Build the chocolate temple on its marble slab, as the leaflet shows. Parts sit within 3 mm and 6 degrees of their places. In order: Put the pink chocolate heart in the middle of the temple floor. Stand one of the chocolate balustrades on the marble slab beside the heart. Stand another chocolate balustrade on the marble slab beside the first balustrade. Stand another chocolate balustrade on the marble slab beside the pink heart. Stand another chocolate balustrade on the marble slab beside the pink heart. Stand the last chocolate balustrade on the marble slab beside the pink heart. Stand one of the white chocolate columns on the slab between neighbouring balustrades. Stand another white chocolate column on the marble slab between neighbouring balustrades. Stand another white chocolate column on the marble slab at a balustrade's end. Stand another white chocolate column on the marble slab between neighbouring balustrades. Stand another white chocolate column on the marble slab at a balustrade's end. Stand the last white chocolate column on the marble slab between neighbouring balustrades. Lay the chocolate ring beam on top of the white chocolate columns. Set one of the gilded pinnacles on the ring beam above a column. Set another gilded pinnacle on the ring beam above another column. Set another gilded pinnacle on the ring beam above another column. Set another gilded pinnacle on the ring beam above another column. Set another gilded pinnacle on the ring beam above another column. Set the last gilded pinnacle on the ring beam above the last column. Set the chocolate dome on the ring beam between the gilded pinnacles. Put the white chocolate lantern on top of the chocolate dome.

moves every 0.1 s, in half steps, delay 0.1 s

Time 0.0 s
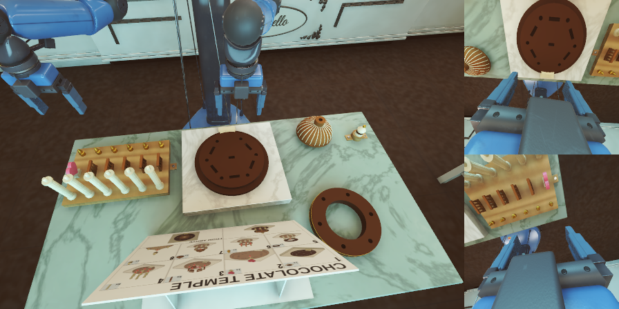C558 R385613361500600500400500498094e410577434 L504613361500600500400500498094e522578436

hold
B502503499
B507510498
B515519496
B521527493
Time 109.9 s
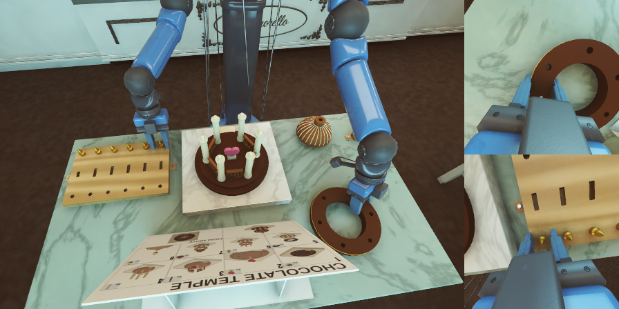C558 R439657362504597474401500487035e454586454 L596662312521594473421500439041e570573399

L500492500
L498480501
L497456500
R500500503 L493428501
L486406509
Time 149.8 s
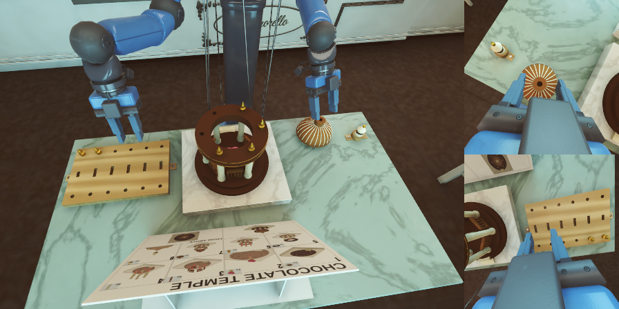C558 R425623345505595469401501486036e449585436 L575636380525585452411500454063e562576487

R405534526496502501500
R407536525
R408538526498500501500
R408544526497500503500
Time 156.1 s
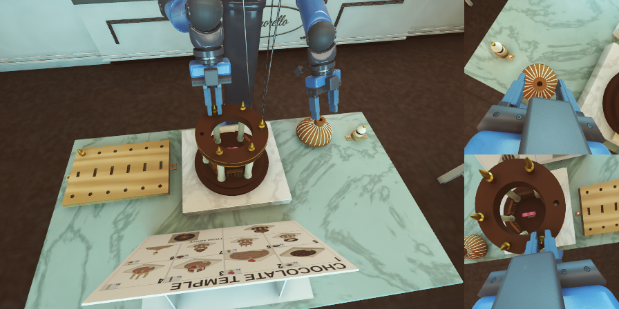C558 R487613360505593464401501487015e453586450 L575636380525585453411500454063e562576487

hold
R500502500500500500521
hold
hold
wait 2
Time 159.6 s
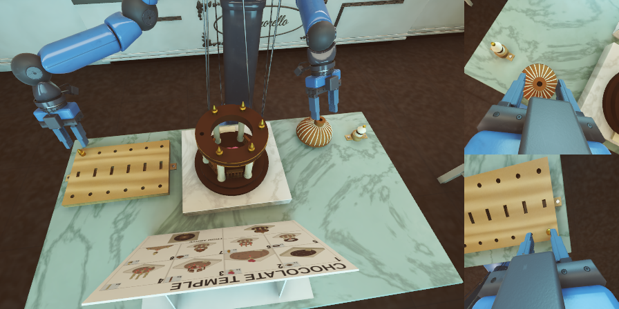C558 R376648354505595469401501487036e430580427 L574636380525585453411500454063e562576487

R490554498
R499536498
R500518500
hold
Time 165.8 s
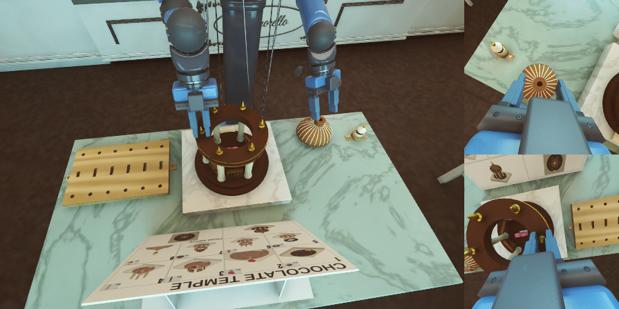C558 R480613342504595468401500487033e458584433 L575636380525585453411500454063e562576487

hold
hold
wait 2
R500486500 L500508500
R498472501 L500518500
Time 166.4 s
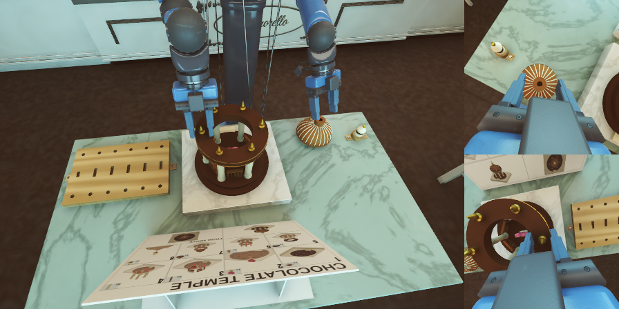C558 R480612342504595468401500487036e458584433 L575637380525585453411500454063e562576487

R490456503 L500528500
R475450505503500500500 L500536500
R446464510506500501500 L500532503
R420488516506500501500 L500520503
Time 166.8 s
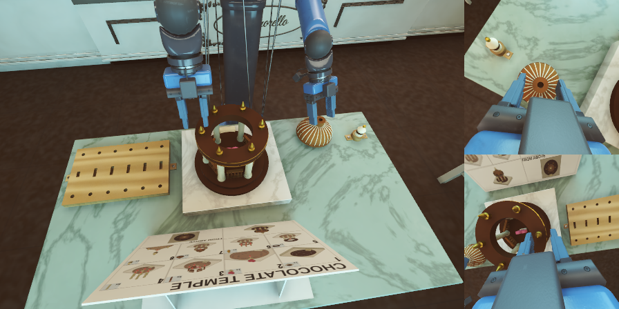C558 R473603343504595470401500487036e457584431 L575643380525584452411500454063e562576486

R404510519506500501500 L498510501
R400522520507500502500
R400528520507500502500
R403530520507500502500
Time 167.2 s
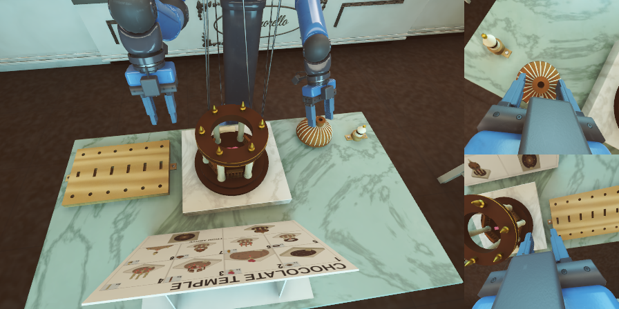C558 R449608348504597475401500487036e453585434 L574645380525584452411500454063e562576485

R409530518507500502500
R419528518507500502500
R440520513
R464512506
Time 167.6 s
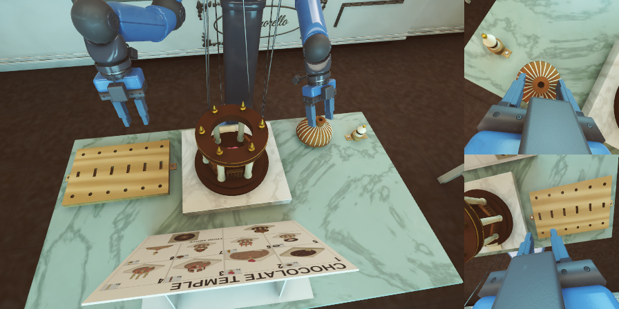C558 R434613351503598479401500486036e450585436 L574645380525585453411500454063e562576485

R484504503501500502500
R496500501
hold
hold
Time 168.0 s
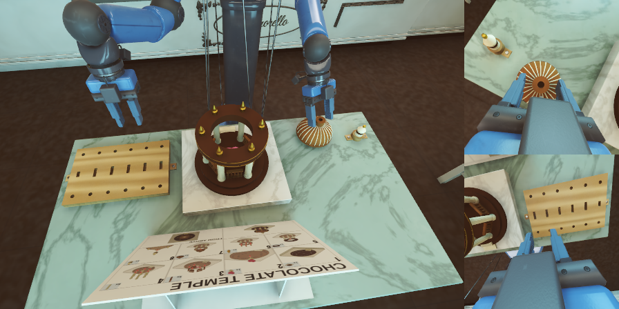C558 R433613351503598479401500486036e450585435 L575645380525585453411500454063e562576485

hold
hold
L500500500500500500461
hold
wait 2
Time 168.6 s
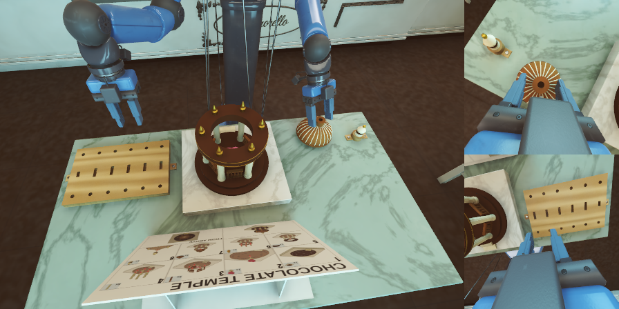C558 R433613351503598479401500486036e450585435 L575645380525585453411500454039e562576485

hold
hold
L500492500
L500480500
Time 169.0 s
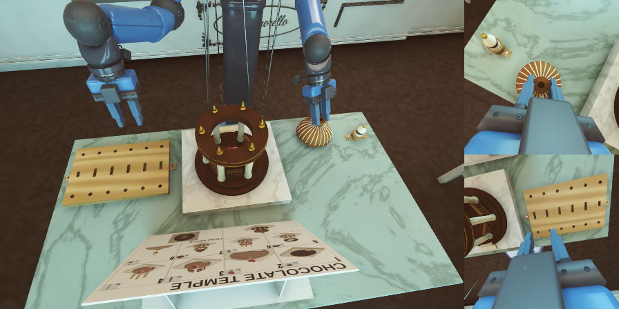C558 R433613351503598479401500486036e450585435 L575644380525585453411500454031e562576485

L497458500
L494434499500502500500
L488414495500504500500
L478404489500506500500
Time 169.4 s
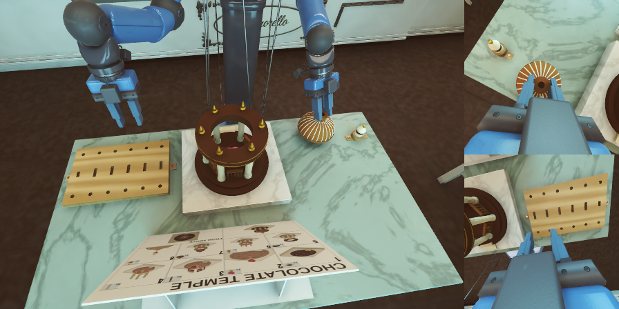C558 R433613351503598479401500486036e450585435 L574634380524585453411500455031e563576487

L468402483500508500500
L457406476500512500500
L446412472500514500500
L438416468499516498500
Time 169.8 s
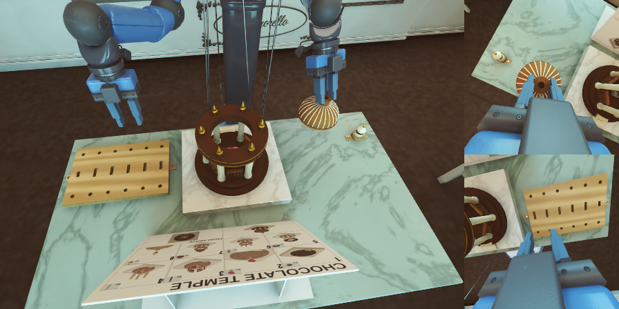C558 R433613351503598479401500486036e450585435 L566613376520585451408500461031e568579480

L431422466497520500500
L424428464498522501500
L418434464500522500500
L416438460500522500500
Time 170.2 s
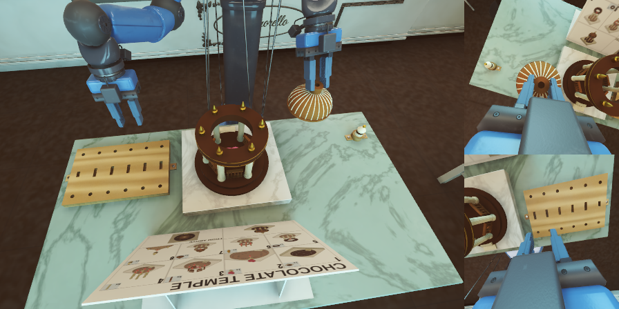C558 R433613351503598479401500486036e450585435 L550597369513584448403500475031e568584462

L415444459500524500500
L412446459501526502500
L410448460500524503500
L409452461498524501500
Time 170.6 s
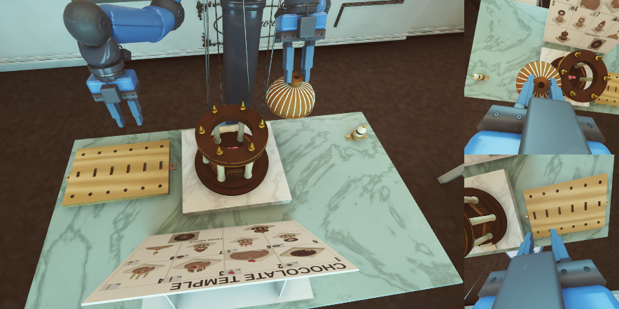C558 R433613351503598479401500486036e450585435 L532584360503585447400500493031e559586442

L407460462500526500500
L405468459500528500500
L407488460498526501500
L416518463498522501500
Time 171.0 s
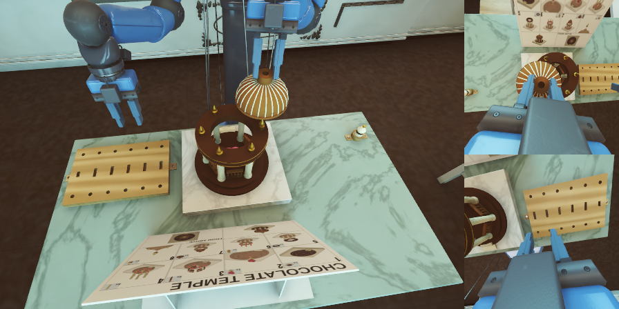C558 R432613351503598479401500486036e450585436 L511577350493585447401500513031e547583427

L436546472498518501500
L462568485500512500500
L482568494500506500500
L497550500
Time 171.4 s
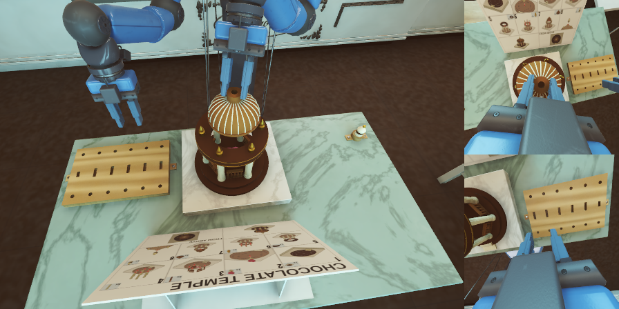C558 R432613351503598479401500486036e450585435 L498588345488585449403500524031e547583428

L501528502
L501512502
hold
hold
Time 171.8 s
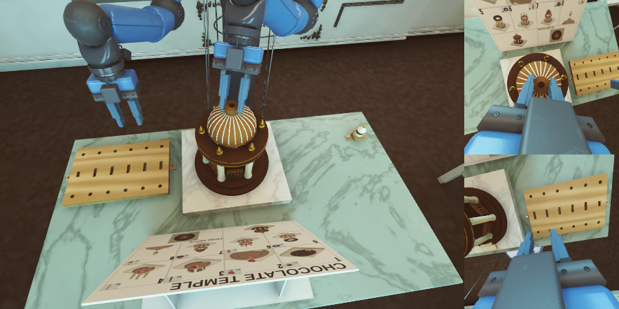C558 R433613351503598479401500486036e450585435 L498594345487585448403500524031e549584430

hold
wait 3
L501498502
hold
L501498502
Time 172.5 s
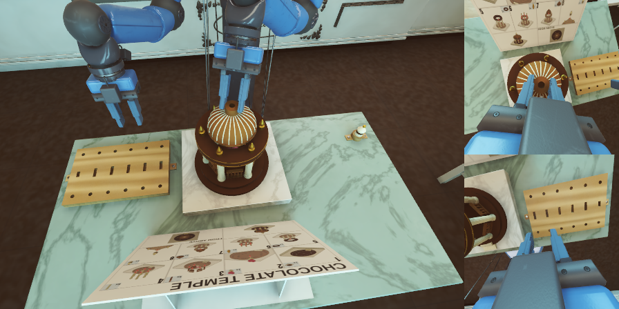C558 R432613351503598479401500486036e450585435 L499594345487585448403500524031e549584430

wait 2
L501504502500500503500
L501510502
L500514503501502502500
L498516501
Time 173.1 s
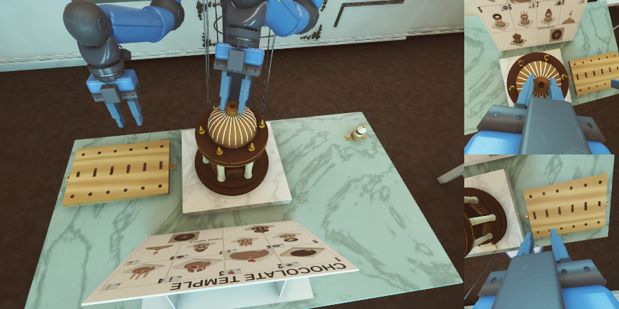C558 R433613351503598479401500486036e450585435 L499595345486585449403499524031e550584431

L500514500
L500510500
hold
hold
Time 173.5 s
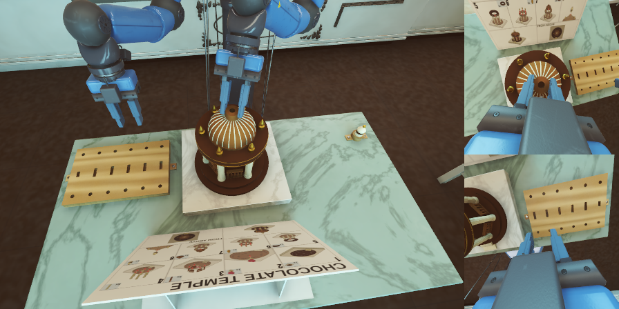C558 R433613351503598479401500486036e450585435 L498598345486585449403499525031e551584432

hold
hold
L500502500500500500533
hold
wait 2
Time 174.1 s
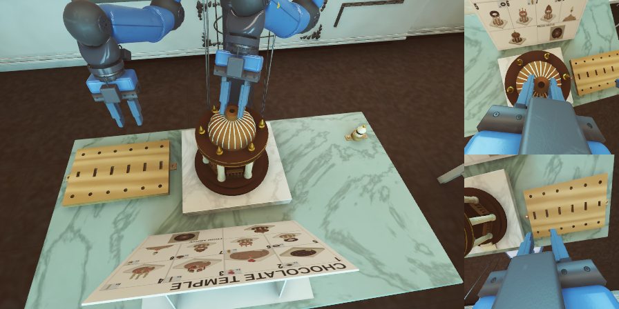C558 R432613351503598479401500486036e450585436 L498598345486585448403499525031e551584432

hold
hold
hold
hold
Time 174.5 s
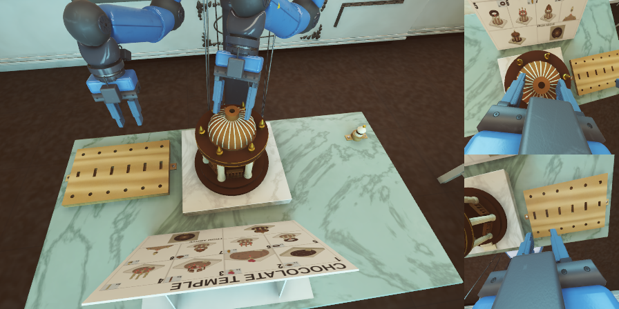C558 R433613351503598479401500486036e450585435 L498598345486585449403499525064e551584432

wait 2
L500486500
L503472500500500500486
L513462503
L527462504
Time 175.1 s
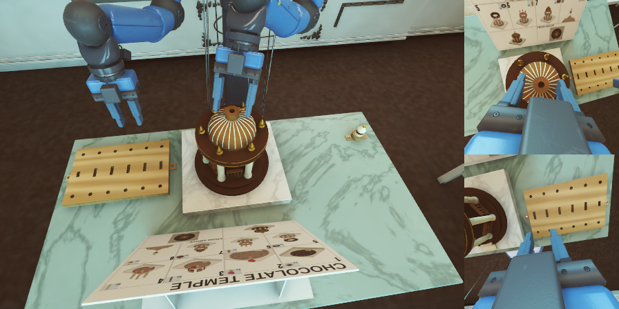C558 R433613351503598479401500486036e450585435 L499594345486585449403499525064e550584431

L556482508500502500500
L583504512503502500500
L597520514503502500500
L600528514502504499500
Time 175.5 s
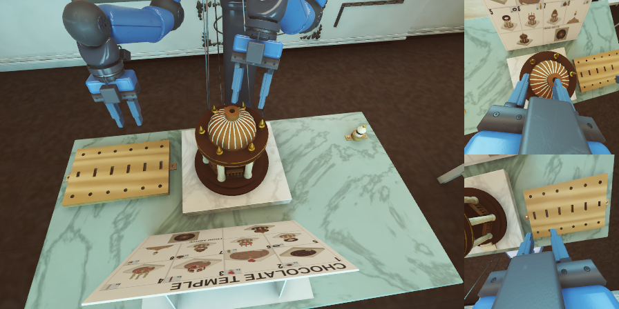C558 R432613351503598479401500486036e450585435 L516593348484585450404498527050e556585437

L601532516
L600532514502502499500
L598534515502504499500
L598532515500504497500
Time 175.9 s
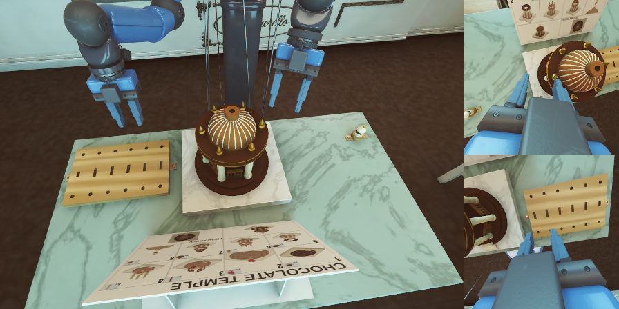C558 R433613351503598479401500486036e450585435 L535599351483586451404498529050e562586449

L600532514500502497500
L601532516502502499500
L599534520503502497500
L597534521503502497500
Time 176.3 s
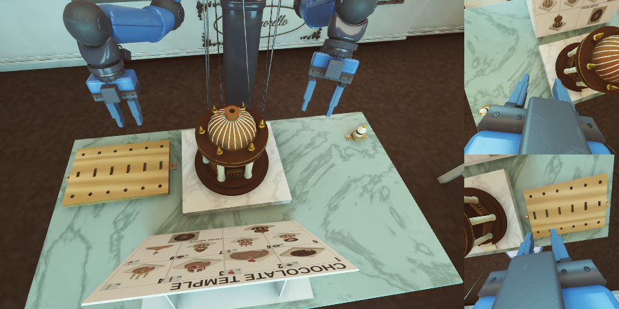C558 R433613351503598479401500486036e450585435 L560607355483586453405499532050e559585457

L597534521502504499500
L597534524500504497500
L597534529502502496500
L596534532503502497500
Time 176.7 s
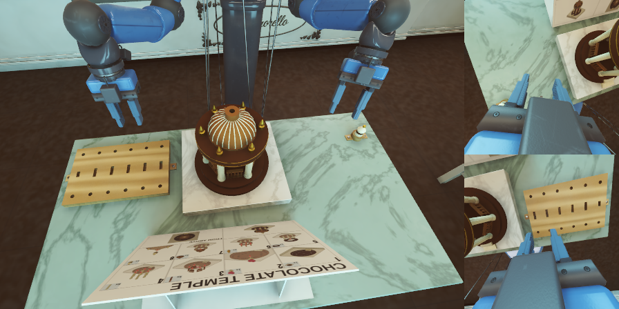C558 R432613351503598479401500486036e450585435 L581615361482587454406499535050e555585456

L594532536
L593534540503502497500
L586542545503504497500
L578552545
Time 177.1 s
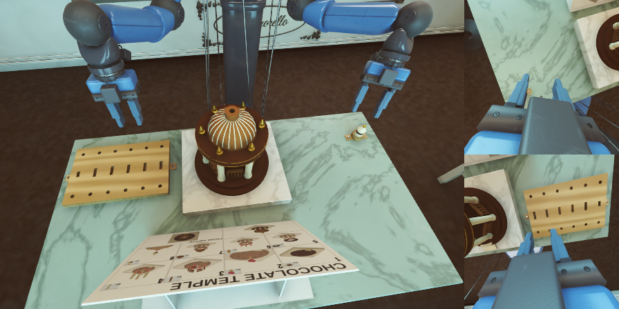C558 R433613351503598479401500486036e450585435 L599621369482587455407499536050e555585451

L565570538503502497500
L548586527
L530590517
L514586507502500499500
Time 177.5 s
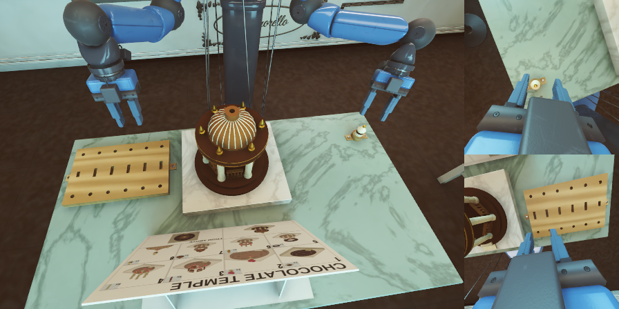C558 R433613351503598479401500486036e450585435 L611638376481588456407499538050e557586448

L504574502
L501560502
L501544502
L500530500
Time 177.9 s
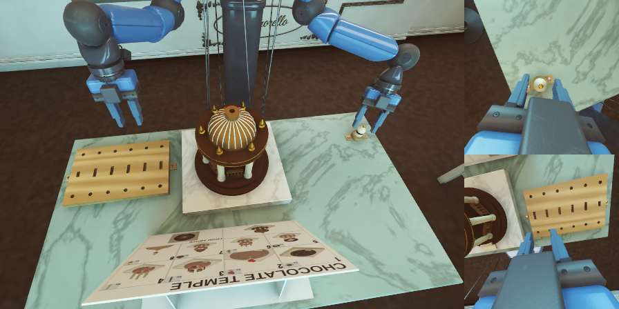C558 R433613351503598479401500486036e450585435 L612653377481588456408499538050e559586447

L500516500
L498506501
hold
hold
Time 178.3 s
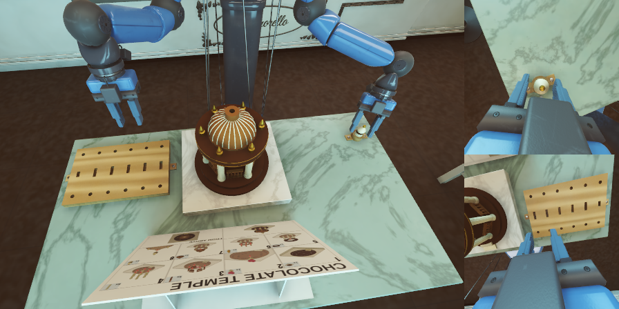C558 R433613351503598479401500486036e450585435 L612656377482588456408500538050e559586447

L500500500
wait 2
L501498502500500500489
L501498502500500500471
L501498502
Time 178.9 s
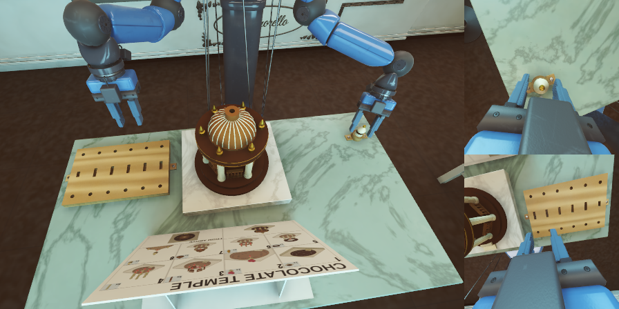C558 R433613351503598479401500486036e450585435 L612656377482588457407500538046e559586447

hold
hold
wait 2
L500498500
L500486500
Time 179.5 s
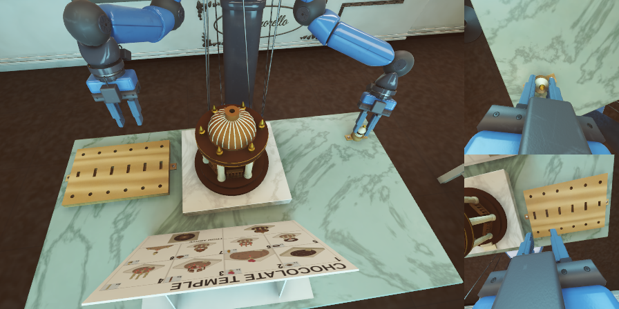C558 R433613351503598479401500486036e450585435 L613656377482588457407500538026e559586447

L500470500
L496450498
L492430496
L481414490
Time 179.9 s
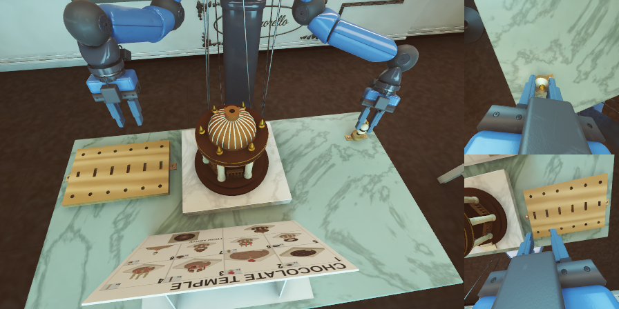C558 R433613351503598479401500486036e450585435 L612647377482588457407500538026e557586448

L468408480
L448416468
L433428459
L420442457
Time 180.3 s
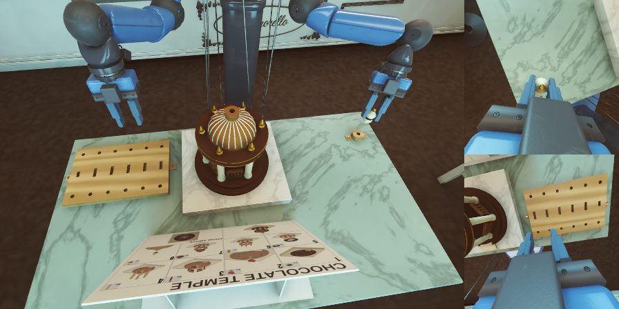C558 R433613351503598479401500486036e450585435 L603629371483588457407500538026e555585451

L414452455
L409456458
L406458464
L405458469
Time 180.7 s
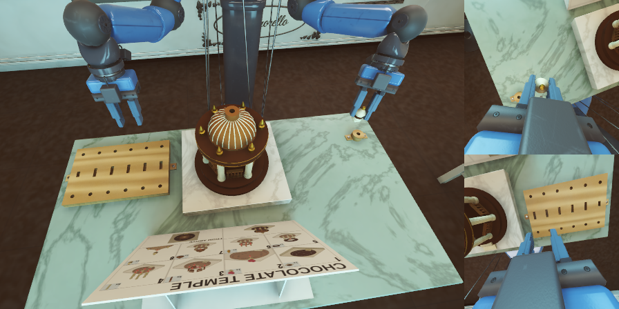C558 R433613351503598479401500486036e450585435 L582617361483588457407500538026e556585455

L403456471
L403456473
L401456478
L401456480
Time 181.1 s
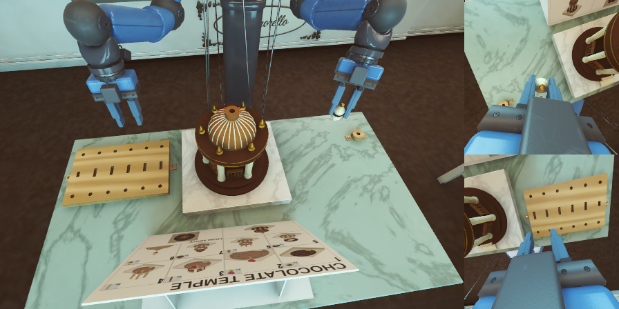C558 R433613351503598479401500486036e450585435 L564608356483588457407500538026e560585454

L401456480
L401458483
L401456483
L399456484
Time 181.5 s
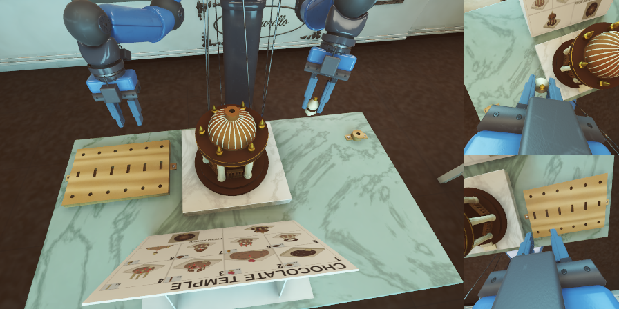C558 R433613351503598479401500486036e450585435 L540598352482588456407500538026e561586445

L400456486
L400456486
L402456485
L400460486
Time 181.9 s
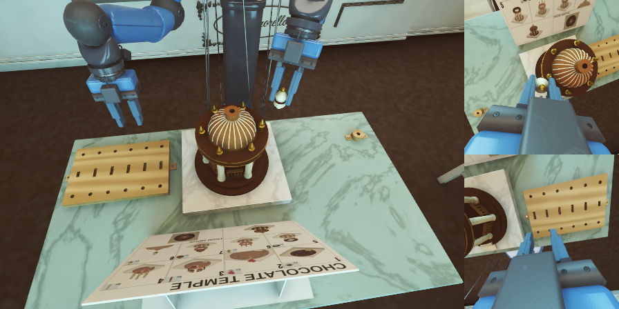C558 R433613351503598479401500486036e450585435 L521589349482588456407500538026e555585432

L403466486
L417482488
L437500492
L463516496
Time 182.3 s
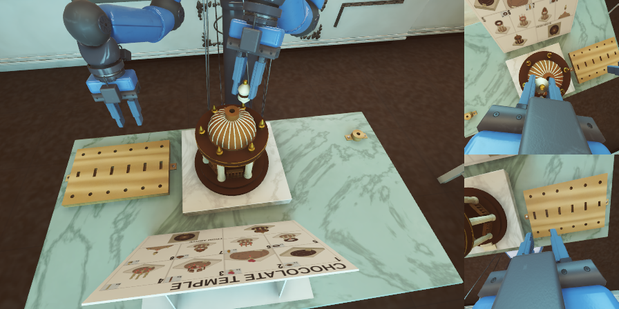C558 R432613351503598479401500486036e450585435 L500584345482588457407500538026e546582423

L489522499
L500516500
hold
hold
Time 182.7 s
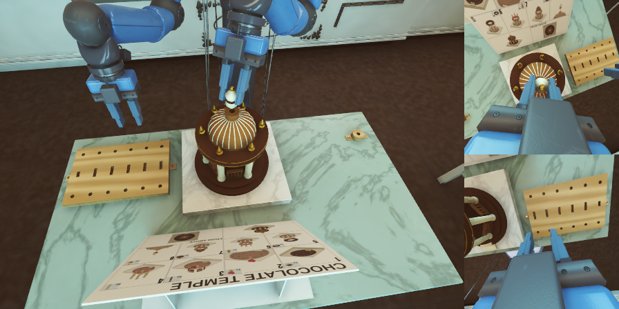C558 R433613351503598479401500486036e450585435 L498588345482588457408499538026e546582424

hold
hold
hold
L503506500
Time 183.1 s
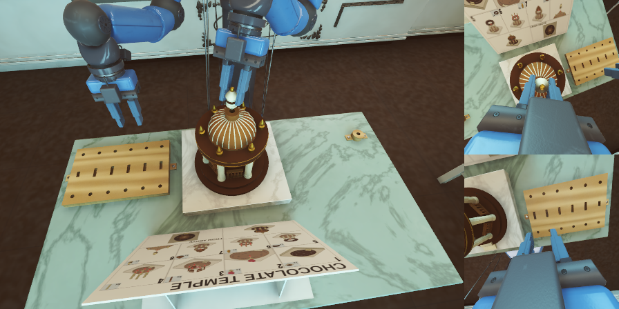C558 R432613351503598479401500486036e450585435 L498588345482588457408500538026e546582424

L503514500497500500500
L501518502
L498518501
L500518500
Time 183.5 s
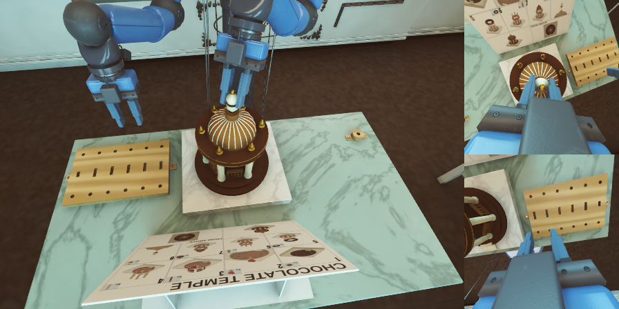C558 R433613351503598479401500486036e450585435 L498591345482588455408500538026e548583426

L500514500
L500508500
hold
hold
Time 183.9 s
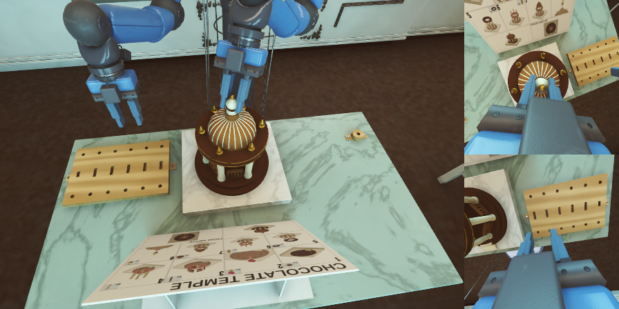C558 R433613351503598479401500486036e450585435 L498593345482588455408500538026e548583427

L500500500500500500524
hold
hold
hold
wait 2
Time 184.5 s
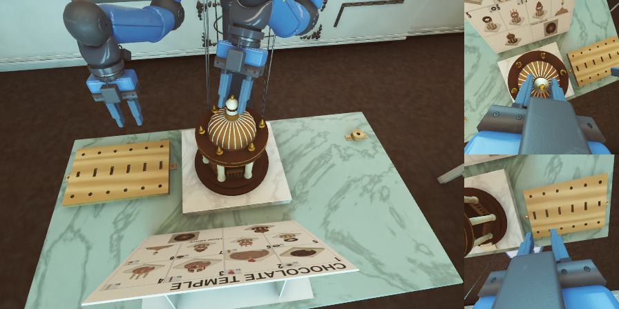C558 R433613351503598479401500486036e450585435 L498593345482588456408500538049e548583427

hold
hold
L505494512
L510490525
L518484544
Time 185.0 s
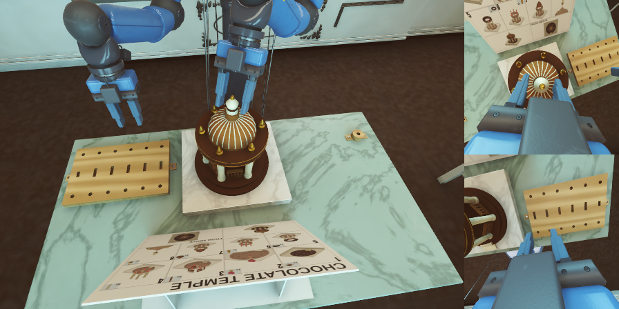C558 R432613351503598479401500486036e450585435 L499592348482588455408500538050e549584429

L525478559
L529476567
L527476568
L526476567
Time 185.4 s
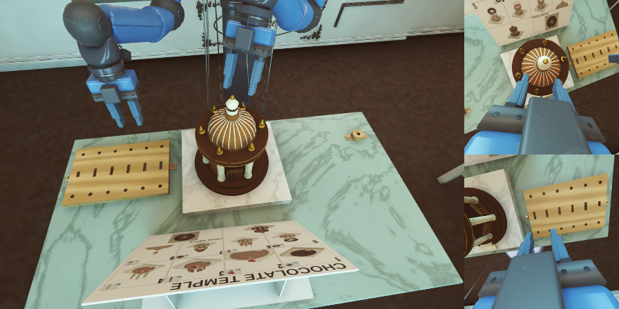C558 R433613351503598479401500486036e450585435 L504588360482587455407500538050e555585437

L525478562
L521484548
L514490533
L507494518
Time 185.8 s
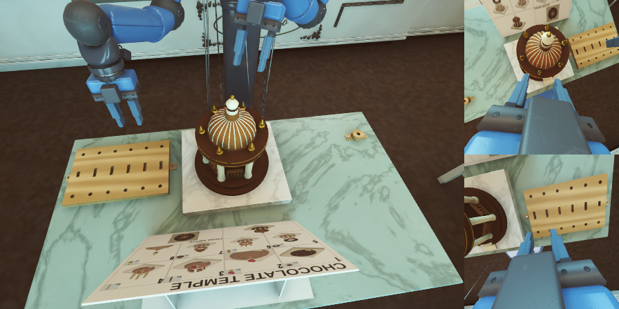C558 R433613351503598479401500486036e450585435 L509583372482587455408500538050e559586443

hold
hold
hold
hold
